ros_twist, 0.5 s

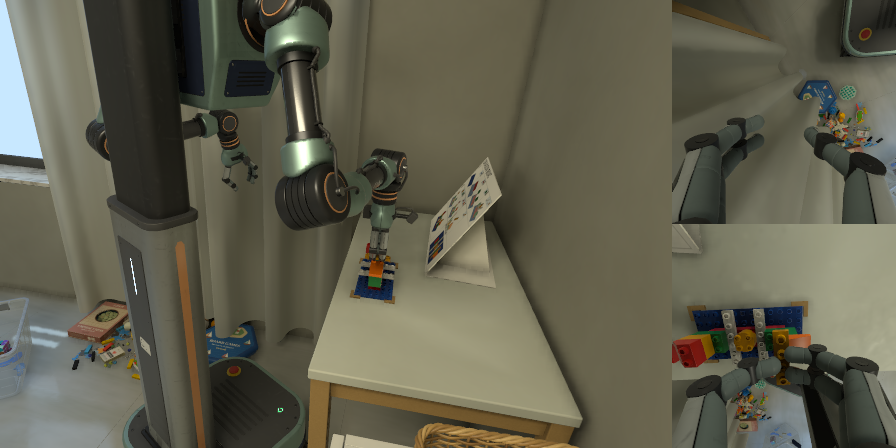R 285 -323 102, -1 -1 -100, -86 -51 1, 3, tips 0 -12 130, 12 8 130, -12 8 131. L 332 277 135, 34 9 -94, -94 13 -33, 43, tips 0 31 145, 12 -30 147, -12 -30 147. Base. Camera -470 -796 569, 71 58 -40, 65 -76 6

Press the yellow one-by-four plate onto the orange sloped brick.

right_twist: {linear: {x: 0.004, y: 0.002, z: -0.009}, angular: {x: 0.00, y: 0.00, z: 0.00}}
right_gripper: {position: 0.000}
right_thumb: {thumb_x: 0.000, thumb_y: 0.000, thumb_z: 0.000}
right_index: {index_x: 0.000, index_y: 0.000, index_z: 0.000}
right_middle: {middle_x: 0.000, middle_y: 0.000, middle_z: 0.000}
left_twist: {linear: {x: 0.000, y: 0.000, z: 0.000}, angular: {x: 0.00, y: 0.00, z: 0.00}}
left_gripper: {position: 0.043}
left_thumb: {thumb_x: 0.000, thumb_y: 0.000, thumb_z: 0.000}
left_index: {index_x: 0.000, index_y: 0.000, index_z: 0.000}
left_middle: {middle_x: 0.000, middle_y: 0.000, middle_z: 0.000}
cmd_vel: {linear: {x: 0.000, y: 0.000}, angular: {z: 0.000}}
